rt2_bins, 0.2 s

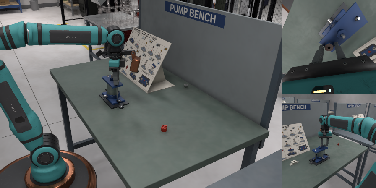R 434 -112 133, 0 0 -100, 63 77 0, 36. Camera -152 -1163 694, 51 72 -47, 82 -57 0

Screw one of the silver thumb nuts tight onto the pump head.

0 128 128 128 130 128 213 172
